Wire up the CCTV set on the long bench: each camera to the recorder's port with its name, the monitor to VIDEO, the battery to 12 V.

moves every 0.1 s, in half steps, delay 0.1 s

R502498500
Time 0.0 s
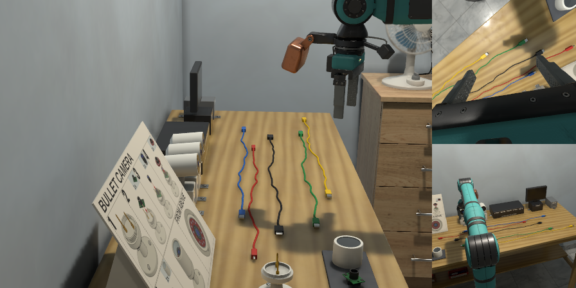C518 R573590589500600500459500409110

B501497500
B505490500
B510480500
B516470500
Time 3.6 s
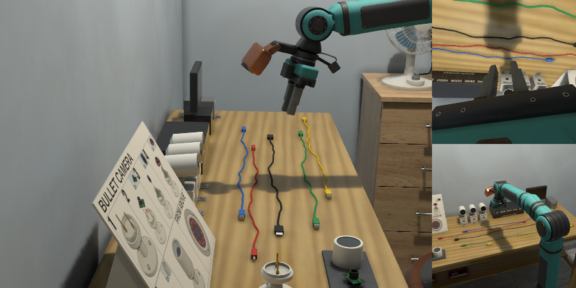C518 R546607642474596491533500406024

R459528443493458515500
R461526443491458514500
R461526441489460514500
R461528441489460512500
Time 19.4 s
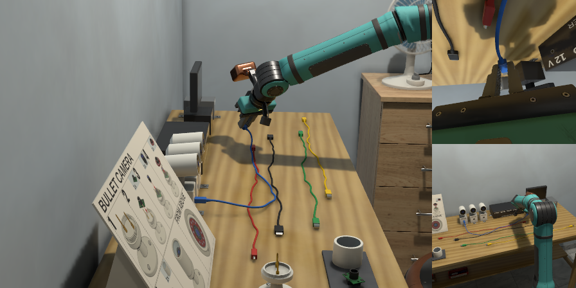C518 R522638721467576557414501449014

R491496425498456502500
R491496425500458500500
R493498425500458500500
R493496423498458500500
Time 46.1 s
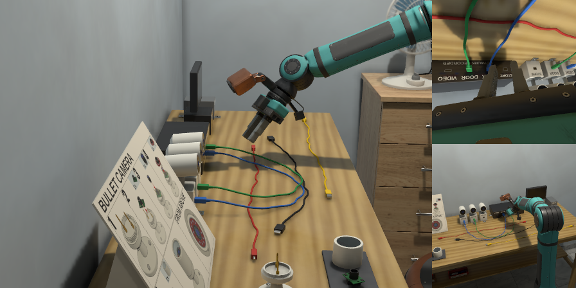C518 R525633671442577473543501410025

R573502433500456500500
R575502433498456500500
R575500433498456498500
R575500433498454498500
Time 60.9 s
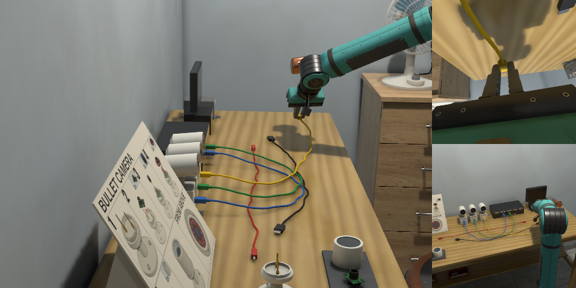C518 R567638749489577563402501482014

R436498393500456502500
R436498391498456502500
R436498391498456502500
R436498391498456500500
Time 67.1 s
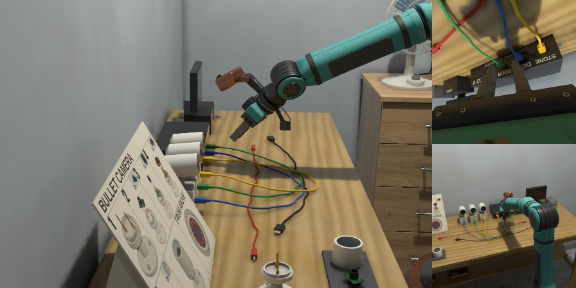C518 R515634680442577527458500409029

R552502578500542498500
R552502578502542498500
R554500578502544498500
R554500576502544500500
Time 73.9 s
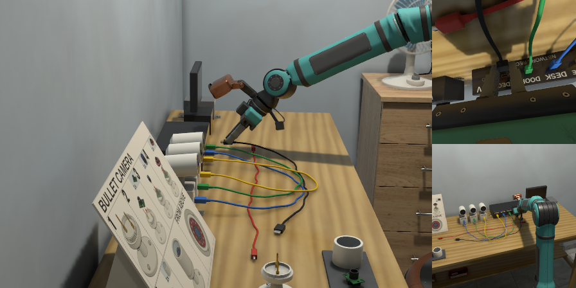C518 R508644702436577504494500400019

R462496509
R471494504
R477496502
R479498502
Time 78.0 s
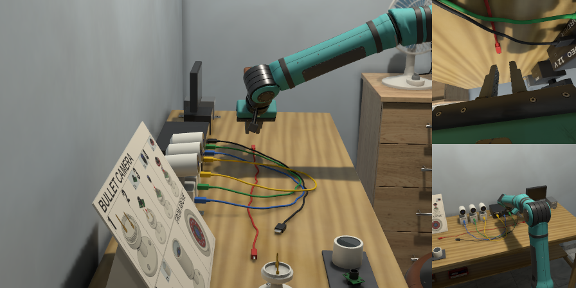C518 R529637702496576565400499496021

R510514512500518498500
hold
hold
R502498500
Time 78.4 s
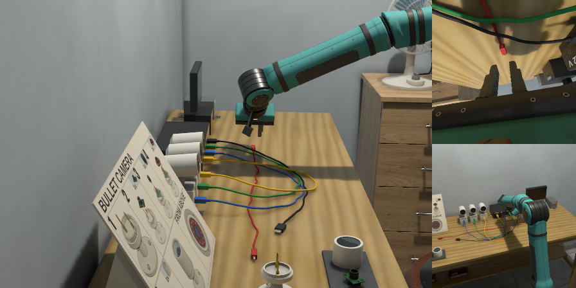C518 R530639704504576565400500506021

hold
hold
hold
R503514515
R503530527500498502500
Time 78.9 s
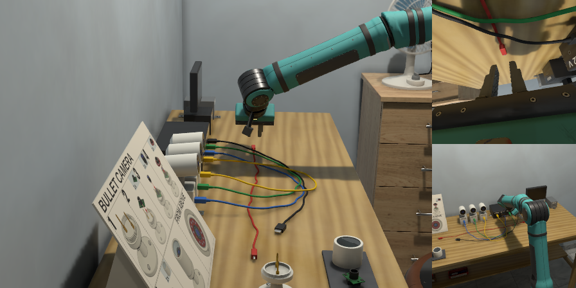C518 R530639704504576565400500506021

R501544535
R502544531500496500500
R502542523
R503534513500498500500
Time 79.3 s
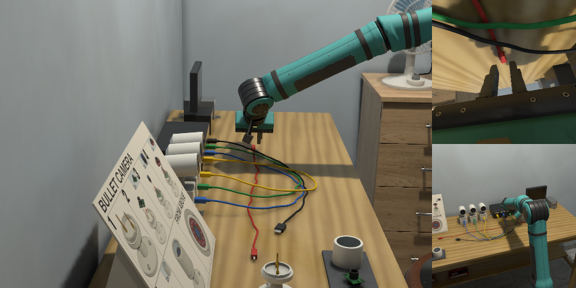C518 R530648710503576565400500504021

R501520504
hold
hold
R502498500500500500479
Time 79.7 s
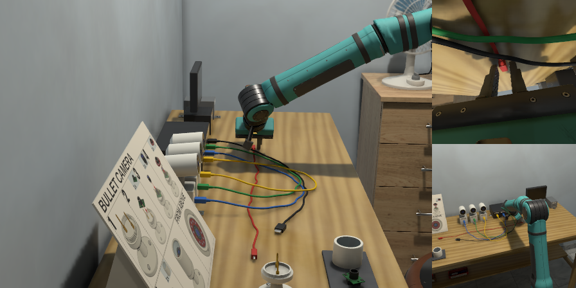C518 R530652711502576565400500504021

hold
hold
hold
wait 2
R502478509500490500500
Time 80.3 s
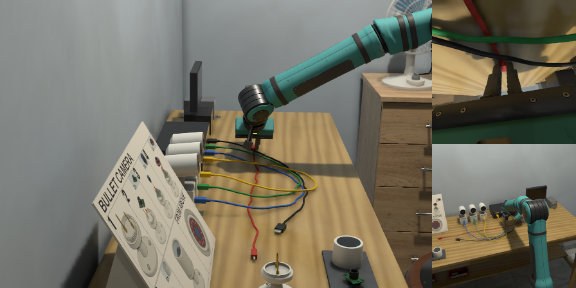C518 R530652711502576565400500504011

R501460515500480500500
R500452518500468502500
R497462516500462502500
R491476513500458502500
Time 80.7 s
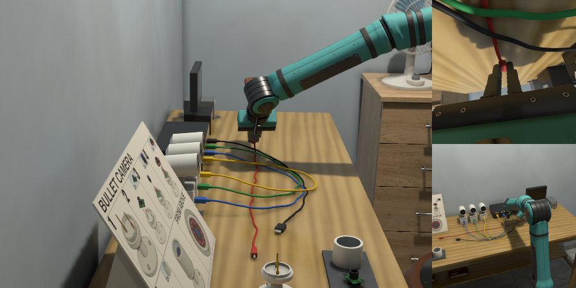C518 R529646713493576564401500490011

R488484508500456500500
R487490503500456500500
R487492503500456502500
R487494503500458502500
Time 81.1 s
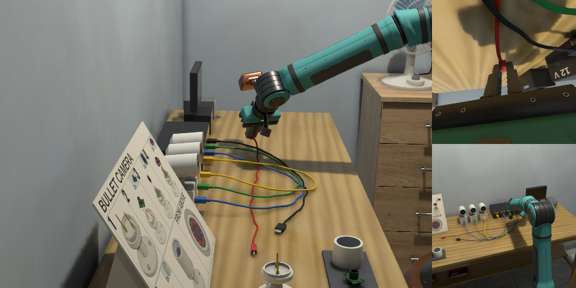C518 R527643714476576560407501462011

R489496504500458502500
R487494502500456502500
R487494502500456502500
R487496502500456500500
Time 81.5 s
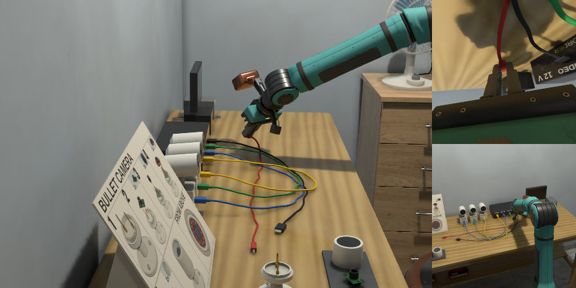C518 R524643715460576551422500438011

R490494500500458500500
R490494500500458500500
R490494500498458502500
R490496500498456502500
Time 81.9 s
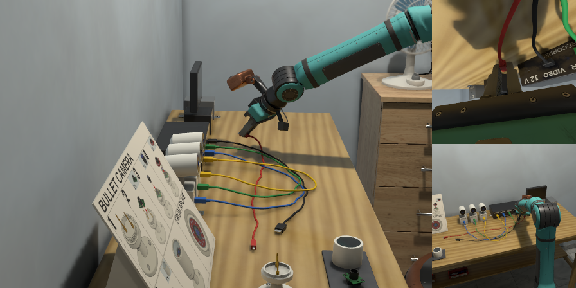C518 R522642715448576538442500419011

R490496500500456502500
R490496498500456500500
R490496498500458500500
R486498499500458500500
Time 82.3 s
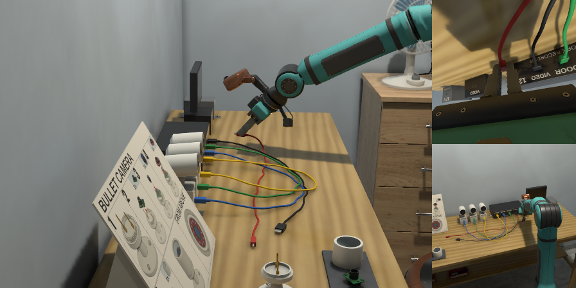C518 R519642715439576521467500406011

R482500498500458500500
R472506498500464500500
R465510501500474502500
R471510500500486502500
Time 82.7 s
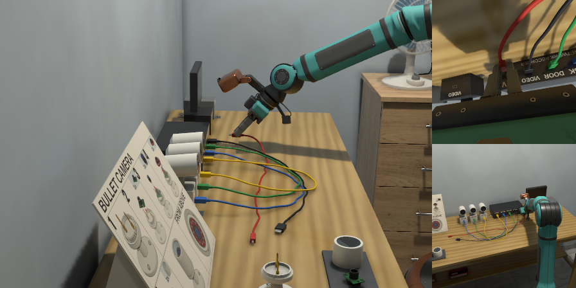C518 R515643715436577506491500400011

hold
hold
hold
hold
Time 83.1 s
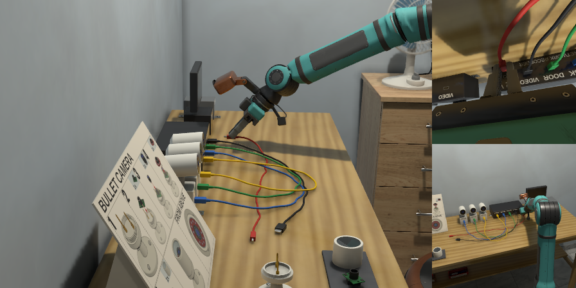C518 R512644715435576503495500400011

hold
hold
hold
R500498498
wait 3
R482496507
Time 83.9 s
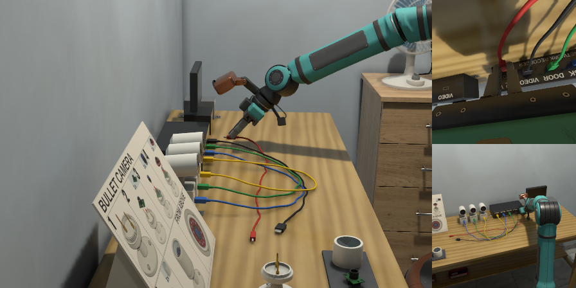C518 R512645715435576503495500400011

R464496515
R454498517500500498500
R454498513
R464496507
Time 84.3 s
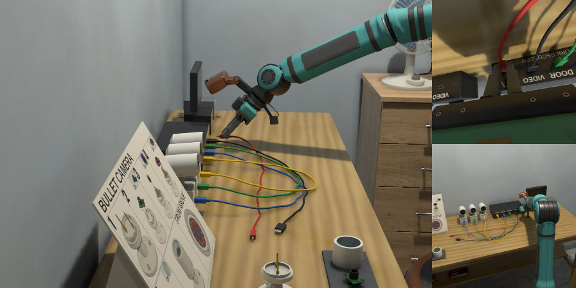C518 R506645717436577503495500400011

R471496504
R477496502
R480498500
R482498500
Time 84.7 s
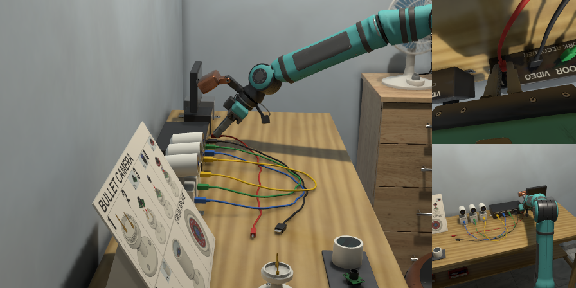C518 R500644718436577503495500400011

R479500502
hold
hold
R492500500
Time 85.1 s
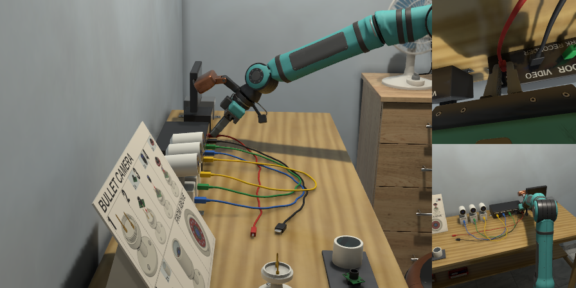C518 R498644718437577503495500400011

hold
hold
R498498500
R502496500501500504511
R504496501
R504496501500500502500
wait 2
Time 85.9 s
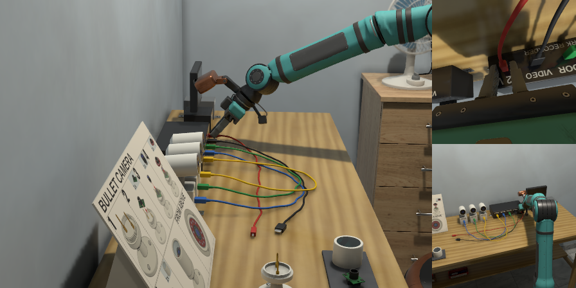C518 R498644718436577503495500400022

R502496498
hold
hold
R520476494500496500500
R538456483500490500500
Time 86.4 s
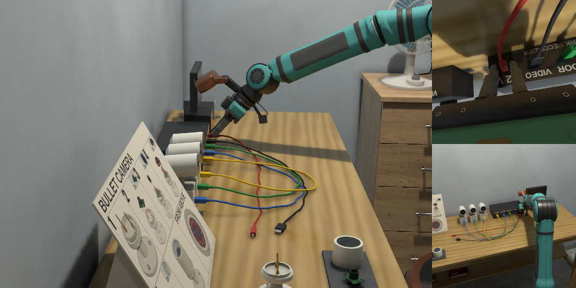C518 R498644718436577503495500400022

R553440458502482502500
R557446428500476502500
R552464402499474504500
R543478386499472504507
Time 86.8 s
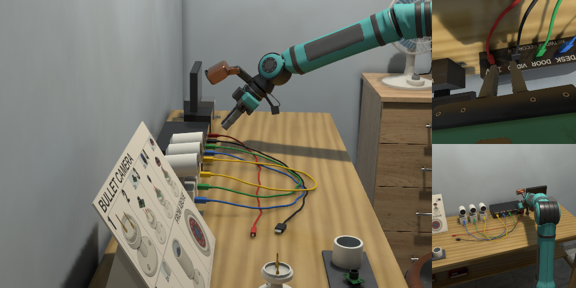C518 R508635709435576495507500400022

R537492379500472502500
R531498376498470502500
R531500378498472502500
R531502378498472502500
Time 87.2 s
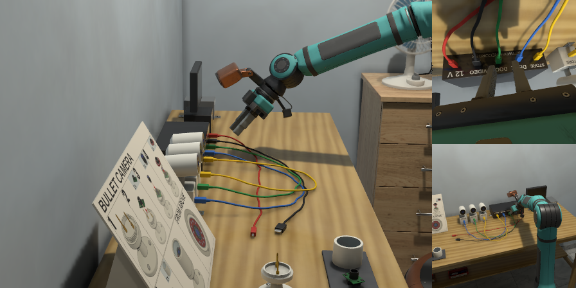C518 R514633686435575483525500403029

R531500376499472504500
R531500376497470504500
R529500375498470502500
R531500376498472502500
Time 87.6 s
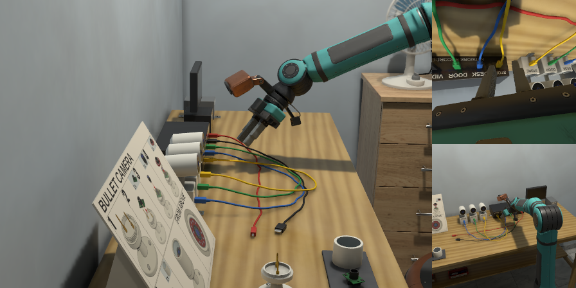C518 R520634663438573472542501409029

R531500376498472502500
R533500376498472502500
R531500378498470502500
R531500378496470501500
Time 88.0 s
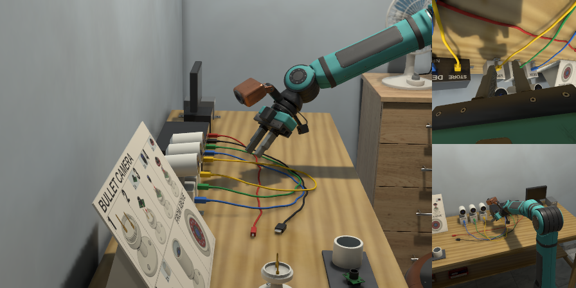C518 R526634640444573461558501418029

R533500378495470503500
R533498376495472503500
R533498376498472502500
R533500378498472502500
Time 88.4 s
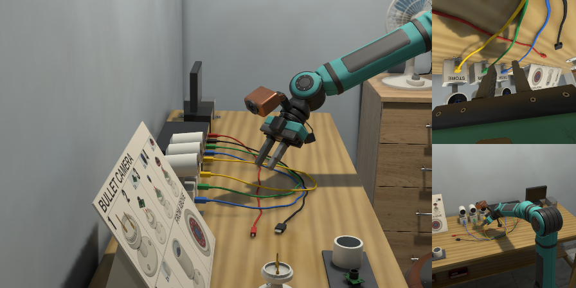C518 R532635617451571450572501430029

R533502378496470501500
R533500378496470501500
R531504378496470501500
R528508381496472501500
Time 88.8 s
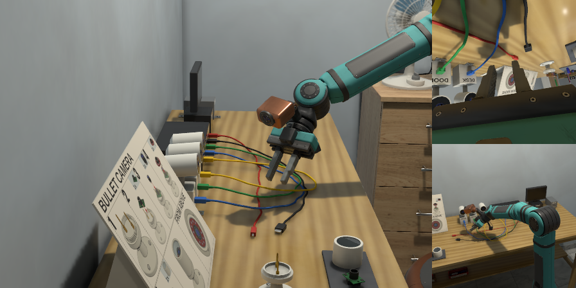C518 R537635594460570440584501445029

R520516402496474501500
R511520427498478502500
R504514460498486500500
R504506482
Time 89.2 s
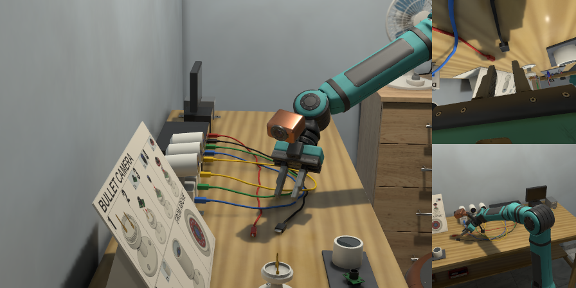C518 R541639576470569434591501459029

hold
hold
hold
R494514489
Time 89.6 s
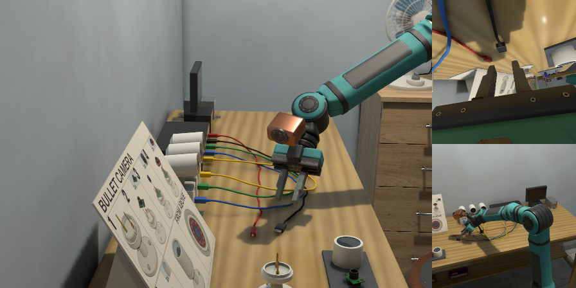C518 R541639575471568433592500460029

R488530477
R486544469500498500500
R489546471
R494542480
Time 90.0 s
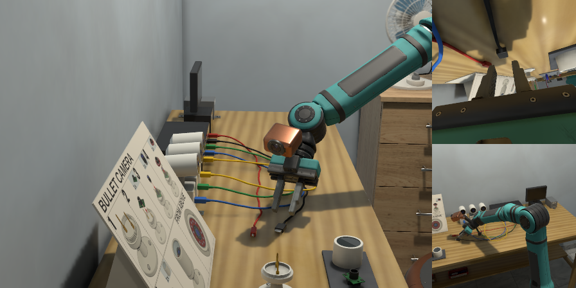C518 R539645571472569433592500461029

R496536489
R499520496
hold
R502498500
